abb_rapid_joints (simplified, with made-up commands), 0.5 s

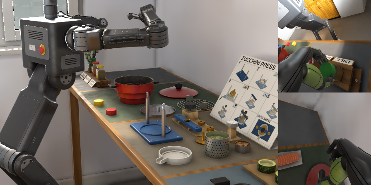R joints 95 56 -77 111 -102 73 -146, 499 -193 234, 0 0 -100, 92 38 0, 30, tips 16 16 107, 16 78 107, 6 43 75, -10 40 66, -21 39 59. L joints 95 35 -107 51 125 -111 -142, 499 303 116, 0 -1 -100, 93 36 0, 41, tips 21 -19 124, 24 -76 125, 5 -75 125, -10 -43 55, -22 -42 51. Torso joints 435. Base. Camera -1132 -1718 611, 68 68 -27, 70 -71 -1
T_ROB_R: MoveAbsJ [94.6,56.3,-76.9,111.2,-101.7,73.4,-145.9], v10, fine, tool0;
T_ROB_R: g_MoveTo 30.0;
T_ROB_R: Set_thumb [16.0,15.7,107.0];
T_ROB_R: Set_index [16.0,78.3,107.3];
T_ROB_R: Set_middle [6.3,43.2,74.5];
T_ROB_R: Set_ring [-9.6,40.3,65.7];
T_ROB_R: Set_little [-21.0,39.3,59.2];
T_ROB_L: MoveAbsJ [94.9,34.6,-106.7,50.9,124.5,-111.2,-141.5], v10, fine, tool0;
T_ROB_L: g_MoveTo 41.4;
T_ROB_L: Set_thumb [21.0,-19.1,124.1];
T_ROB_L: Set_index [24.3,-75.6,125.2];
T_ROB_L: Set_middle [5.4,-75.4,125.3];
T_ROB_L: Set_ring [-10.4,-43.4,55.5];
T_ROB_L: Set_little [-21.9,-41.8,50.5];
Set_torso [434.7];
Set_base [0.0,0.0,0.0];

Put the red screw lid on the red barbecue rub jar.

T_ROB_R: g_MoveTo 30.1;
T_ROB_R: Set_thumb [15.9,15.1,106.7];
T_ROB_R: Set_index [15.8,78.5,107.1];
T_ROB_R: Set_middle [6.3,43.2,74.6];
T_ROB_R: Set_ring [-9.9,40.2,65.2];
T_ROB_R: Set_little [-21.5,39.4,58.5];
T_ROB_L: MoveAbsJ [101.0,40.4,-103.9,68.7,132.7,-104.5,-117.0], v200, fine, tool0;
T_ROB_L: g_MoveTo 66.7;
T_ROB_L: Set_thumb [15.8,-5.9,124.1];
T_ROB_L: Set_index [23.5,-87.5,125.4];
T_ROB_L: Set_middle [6.2,-87.5,125.4];
T_ROB_L: Set_ring [-10.3,-41.0,63.1];
T_ROB_L: Set_little [-21.1,-39.9,55.7];
Set_base [0.0,-0.1,0.0];
